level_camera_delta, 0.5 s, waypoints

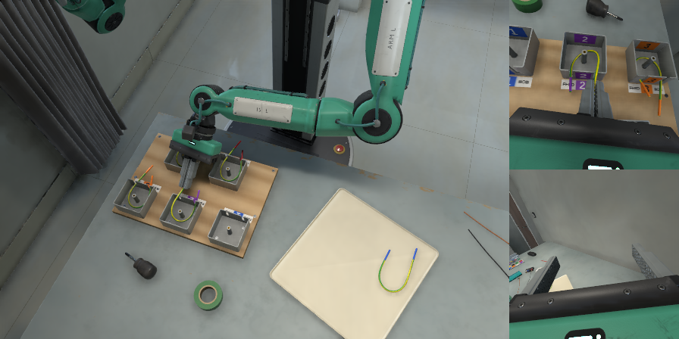R -364 380 506, 38 7 -92, -93 2 -38, 110. L -208 859 468, -33 68 -66, -89 0 45, 2. Camera 915, -4 86 50, 100 5 0

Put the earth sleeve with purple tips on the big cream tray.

R500500500500500500500 L517412491497499501498
